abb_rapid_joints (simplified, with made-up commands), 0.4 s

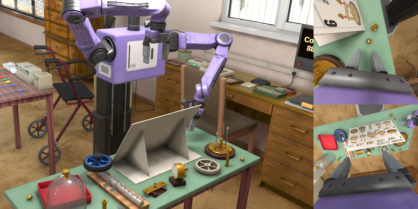R joints 153 41 58 109 100 111 -160, 396 -151 508, 0 0 -100, 0 100 0, 94. L joints 100 55 40 125 69 51 -68, 323 187 82, -12 -21 -97, -87 49 0, 34. Torso joints 830. Base. Camera 1535 -1184 884, -69 64 -35, 66 75 6
T_ROB_R: MoveAbsJ [153.3,40.6,58.2,109.4,100.4,110.9,-160.3], v10, fine, tool0;
T_ROB_R: g_MoveTo 94.0;
T_ROB_L: MoveAbsJ [100.2,55.4,39.6,124.9,69.1,51.1,-67.9], v10, fine, tool0;
T_ROB_L: g_MoveTo 33.6;
Set_torso [830.0];
Set_base [0.0,0.0,0.0];

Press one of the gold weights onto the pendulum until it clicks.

T_ROB_L: MoveAbsJ [92.6,50.9,41.1,123.2,67.1,44.9,-62.6], v150, fine, tool0;
Set_base [0.1,0.0,0.0];
